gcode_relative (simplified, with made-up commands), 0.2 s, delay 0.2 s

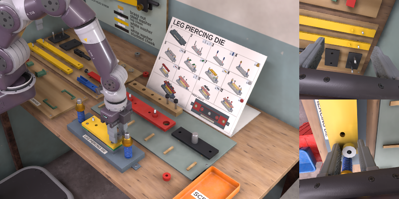R 218 -505 65, 0 0 -100, 100 9 0, 34. L 371 217 157, 1 0 -100, 0 100 0, 94. Base. Camera -374 -1244 934, 56 56 -61, 71 -71 0

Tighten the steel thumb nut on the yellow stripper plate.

T1 G91 G1 X-0.1 Y-0.1 Z0.0 A0.4 B-0.5 C23.4 S34.5
